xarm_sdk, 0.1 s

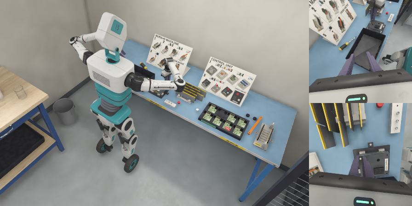R 468 -249 58, 0 0 -100, -97 26 0, 14. L 366 159 251, 33 -47 -82, -82 -57 0, 48. Base. Camera -896 -994 1505, 57 36 -74, 57 -82 4
right.set_servo_cartesian([467.7, -249.1, 58.0, 180.0, 0.0, -104.9])
right.set_gripper_position(93)
left.set_servo_cartesian([365.8, 158.9, 250.8, 179.8, -35.2, -54.8])
left.set_gripper_position(317)
base.move(0.0, 0.0, 0.0)

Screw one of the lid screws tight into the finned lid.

right.set_servo_cartesian([468.1, -249.1, 58.2, 180.1, 0.1, -104.8])
right.set_gripper_position(147)
left.set_servo_cartesian([365.7, 158.9, 250.9, 179.8, -35.2, -54.8])
